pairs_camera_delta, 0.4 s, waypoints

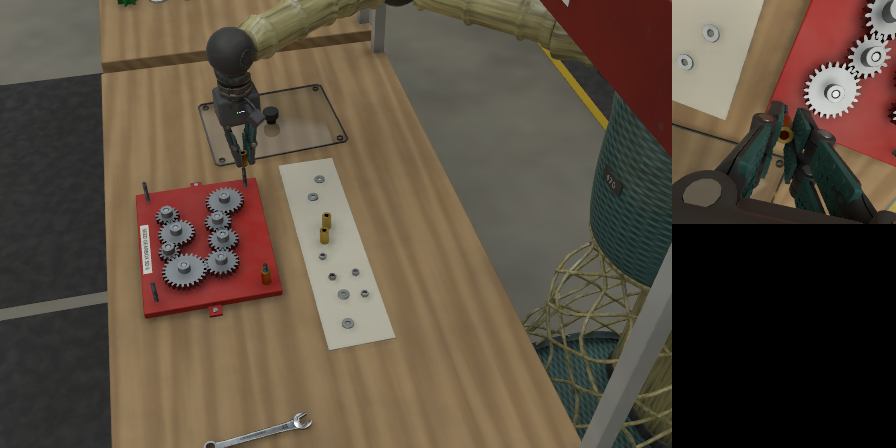R -187 -144 1534, 1 71 70, -94 24 -24, 12. Base. Camera 1090, 0 -71 -71

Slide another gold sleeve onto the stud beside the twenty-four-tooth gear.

position x=-1 y=+5 z=+4 rotation rx=+0.0 ry=+0.2 rz=-0.1 grip=-3 | base forward=+0 left=+0 turn_left=+0.0
